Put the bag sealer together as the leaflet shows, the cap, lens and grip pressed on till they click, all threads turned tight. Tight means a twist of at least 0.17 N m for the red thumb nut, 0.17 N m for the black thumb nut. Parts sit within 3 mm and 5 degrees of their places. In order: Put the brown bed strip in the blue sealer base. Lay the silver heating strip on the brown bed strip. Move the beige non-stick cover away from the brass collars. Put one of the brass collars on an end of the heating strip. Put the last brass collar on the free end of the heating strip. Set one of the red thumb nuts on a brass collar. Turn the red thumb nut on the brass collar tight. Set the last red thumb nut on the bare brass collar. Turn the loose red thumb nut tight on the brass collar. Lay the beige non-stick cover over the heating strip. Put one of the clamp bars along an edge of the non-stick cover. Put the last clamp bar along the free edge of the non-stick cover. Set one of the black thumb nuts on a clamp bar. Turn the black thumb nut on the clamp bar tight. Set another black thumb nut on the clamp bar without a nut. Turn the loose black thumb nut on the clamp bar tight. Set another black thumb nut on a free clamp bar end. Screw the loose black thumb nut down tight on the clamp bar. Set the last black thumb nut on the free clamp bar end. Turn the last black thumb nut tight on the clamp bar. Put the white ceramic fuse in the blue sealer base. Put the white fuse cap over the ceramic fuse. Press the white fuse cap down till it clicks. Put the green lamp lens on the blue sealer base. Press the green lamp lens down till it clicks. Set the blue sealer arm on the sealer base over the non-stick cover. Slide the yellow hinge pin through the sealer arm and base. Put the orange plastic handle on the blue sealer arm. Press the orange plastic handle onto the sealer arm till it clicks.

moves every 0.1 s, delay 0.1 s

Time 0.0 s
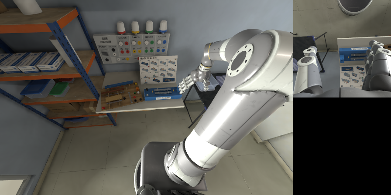C552 R585632375500600500400500501152t500408676i530590678m500590678r470590678e555525288

hold
B500500503
B500500512
B500500524
B500500535
R498500500 B500500545
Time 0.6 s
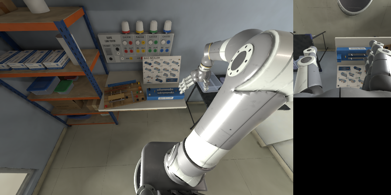C552 R585632375500600500400500501152t500408676i530590678m500590678r470590678e555525288

B500500554
B500500562
B500500568
B500500572
R499500501 B500500575
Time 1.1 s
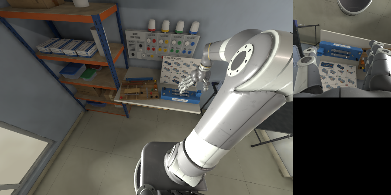C552 R584632375500600500400500501152t500408676i530590678m500590678r470590678e555525288

B500500576
B500500574
B500500571
R501499499 B500500566
B500500560
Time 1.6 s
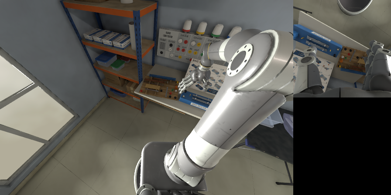C552 R584632375500600500400500501152t500408676i530590678m500590678r470590678e555525288

B500500553
B500500543
R501500500 B500500532
B500500522
B500500511
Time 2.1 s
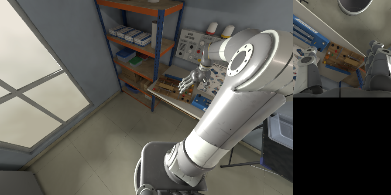C552 R585632375500600500400500501152t500408676i530590678m500590678r470590678e555525288

R501500499 B505500502
B516500499
B531500499
B543500500
B552500500
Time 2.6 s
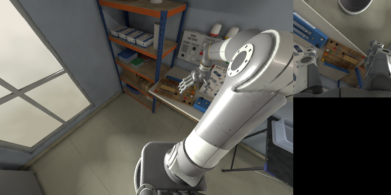C552 R585632375500600500400500501152t500408676i530590678m500590678r470590678e555525288

B557500500
B557500500
B554500500
B547500500
B537500500
